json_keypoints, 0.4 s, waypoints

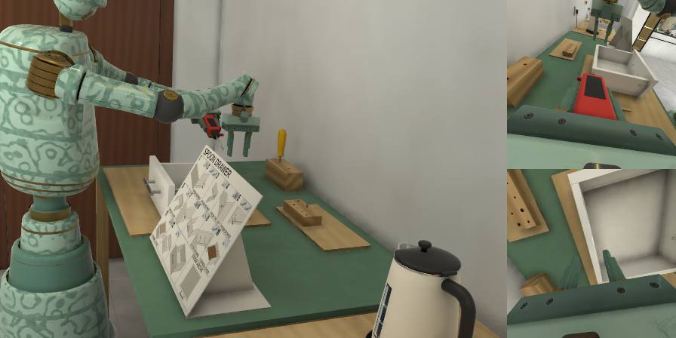R 591 -58 182, -5 -1 -100, -98 -20 5, 41. L 530 266 185, 23 -92 -31, -97 -24 0, 42. Base. Camera 378 -1788 644, 15 95 -28, 99 -13 7
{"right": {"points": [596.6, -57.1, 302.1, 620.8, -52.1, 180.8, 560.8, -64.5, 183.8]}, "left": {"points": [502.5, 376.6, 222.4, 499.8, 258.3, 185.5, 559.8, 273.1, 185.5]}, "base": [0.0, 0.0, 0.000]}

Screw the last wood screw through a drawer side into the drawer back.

{"right": {"points": [596.6, -57.4, 301.8, 620.8, -52.3, 180.4, 560.7, -64.8, 183.5]}, "left": {"points": [503.7, 375.9, 230.9, 505.9, 259.5, 191.8, 555.9, 272.0, 191.7]}, "base": [0.0, 0.1, 0.000]}
